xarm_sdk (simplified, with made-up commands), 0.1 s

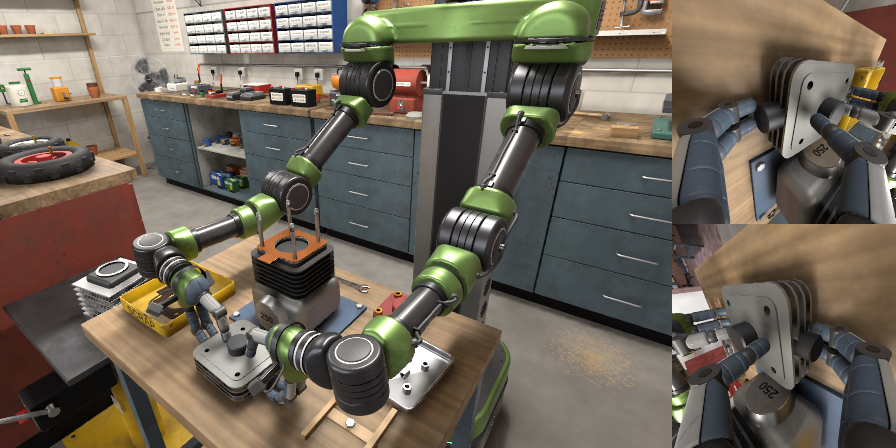R 720 -134 38, 3 68 -73, -3 -73 -68, 43, tips 0 -24 142, 12 37 146, -12 36 146. L 725 -12 38, -2 -66 -75, -2 -75 66, 59, tips 0 38 145, 12 -38 147, -12 -38 147. Base. Camera 1027 395 549, -70 -56 -44, -61 79 -4
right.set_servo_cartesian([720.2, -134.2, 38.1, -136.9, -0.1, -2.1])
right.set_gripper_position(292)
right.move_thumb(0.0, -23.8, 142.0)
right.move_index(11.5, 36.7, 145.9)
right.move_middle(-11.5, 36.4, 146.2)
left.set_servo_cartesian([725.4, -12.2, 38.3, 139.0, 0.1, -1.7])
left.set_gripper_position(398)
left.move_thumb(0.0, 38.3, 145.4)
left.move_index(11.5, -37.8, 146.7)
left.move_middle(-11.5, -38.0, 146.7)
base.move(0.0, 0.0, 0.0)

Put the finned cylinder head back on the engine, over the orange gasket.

right.set_servo_cartesian([720.0, -128.2, 40.1, -138.0, -0.1, -1.8])
right.set_gripper_position(191)
right.move_thumb(0.0, -13.8, 140.0)
right.move_index(11.5, 17.0, 142.2)
right.move_middle(-11.5, 16.4, 142.6)
left.set_servo_cartesian([723.6, -18.9, 44.1, 138.0, 0.1, -1.9])
left.set_gripper_position(300)
left.move_thumb(0.0, 38.3, 145.3)
left.move_index(11.5, -28.0, 145.8)
left.move_middle(-11.5, -28.1, 145.9)
base.move(0.1, 0.0, 0.0)
